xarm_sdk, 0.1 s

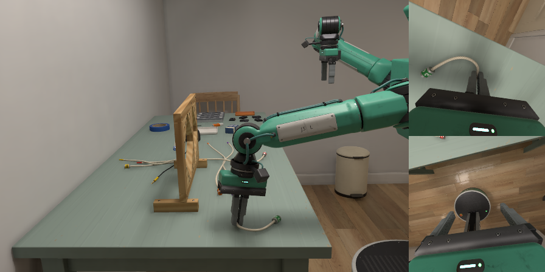R 399 -142 1090, 0 0 -100, 0 -100 0, 110. L 771 536 821, 15 11 -98, 96 21 17, 4. Base. Camera 756 1316 1243, 11 -96 -25, -99 -10 -5
right.set_servo_cartesian([399.1, -142.2, 1090.3, 180.0, 0.1, 0.0])
right.set_gripper_position(850)
left.set_servo_cartesian([770.7, 536.5, 820.6, 170.1, -4.2, 103.3])
left.set_gripper_position(34)
base.move(0.0, 0.0, 0.0)

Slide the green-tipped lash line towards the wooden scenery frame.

left.set_servo_cartesian([770.7, 536.7, 820.3, 170.2, -4.2, 103.3])
left.set_gripper_position(3)
